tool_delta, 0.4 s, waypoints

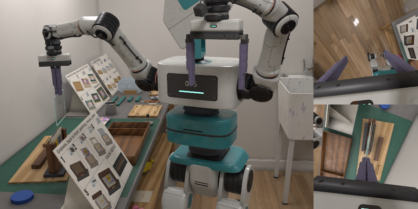R -447 379 1536, 0 100 -3, -100 0 -1, 2. L 151 225 951, 0 100 0, -89 0 46, 128. Base. Camera 704, -1 28 96, 100 4 0

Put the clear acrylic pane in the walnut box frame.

R571501511500502500498 L500500500500500500500 B500500500
